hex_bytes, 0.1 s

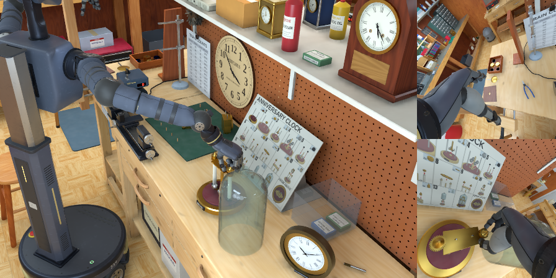R 81 933 1261, 0 100 0, 100 0 -9, 16, tips 15 26 124, 15 69 126, 6 44 74, -10 40 66, -21 39 59. L -582 655 2196, 0 100 0, -48 0 -88, 96, tips 15 12 123, 21 -106 124, 4 -106 125, -13 -107 122, -28 -104 102. Base. Camera 1111, 0 54 84, 100 0 0

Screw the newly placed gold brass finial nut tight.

8068038007F37F6660D64800800800800800800800800800800800800800800800800800800800800800000800800800800800800800800800800800800800800800800800800
